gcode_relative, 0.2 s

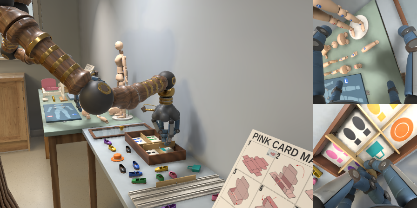R 707 -123 59, 1 0 -100, 100 8 1, 0, tips 0 34 114, 9 0 177, 0 -8 140, -9 0 177. L 448 467 180, 52 35 -78, 45 -89 -10, 195, tips 0 110 179, 110 0 179, 0 -110 179, -110 0 179. Base. Camera 278 -1301 500, 30 93 -21, 95 -31 0

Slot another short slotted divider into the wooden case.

T1 G91 G1 X-0.1 Y-0.3 Z-0.7 A0.1 B-0.5 C0.0 S0.0
